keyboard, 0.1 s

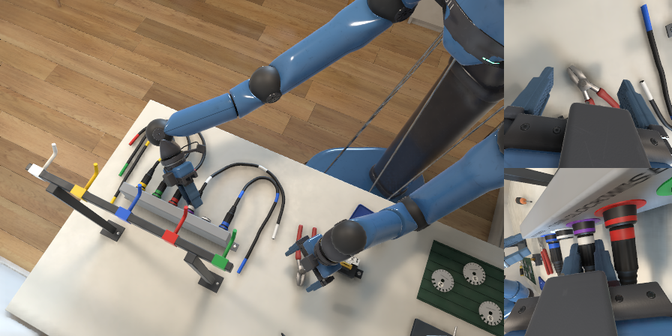R -178 1034 338, 38 61 -70, -62 72 29, 21. L 120 1015 146, -37 91 -17, -49 -4 87, 94. Camera 1890, -1 92 40, 100 1 0

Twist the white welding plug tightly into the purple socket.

R> r1 s1 x21
